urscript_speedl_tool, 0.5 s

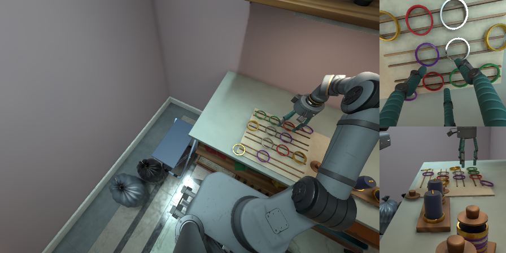R 554 705 410, 0 100 -1, -100 0 -7, 76. Base. Camera 789, 0 87 49, 100 0 0

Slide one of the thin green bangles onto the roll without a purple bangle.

speedl(in_tool([-0.178, 0.126, 0.041, 0.02, 0.00, 0.00]), a=5)
rq_move(104)
set_base([0.000, 0.000, 0.000])
